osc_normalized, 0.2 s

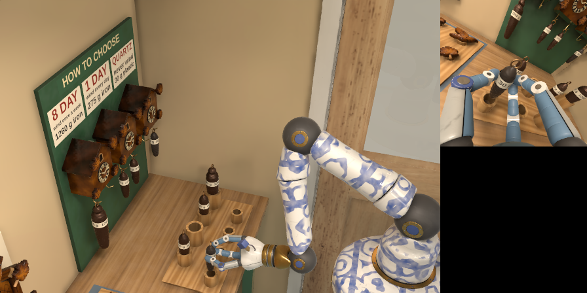R 558 59 117, 98 -4 -21, -4 -100 0, 15, tips 0 -35 146, 5 2 148, -6 2 148. Base. Camera 257 977 1161, 24 -78 -58, -95 -30 0

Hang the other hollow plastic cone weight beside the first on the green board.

[0.096, -0.121, 0.132, -0.001, 0.001, -0.011, 0.81, 0.000, 0.000, 0.000, 0.000, 0.000, 0.000, 0.000, 0.000, 0.000, 0.000, 0.000, 0.000]
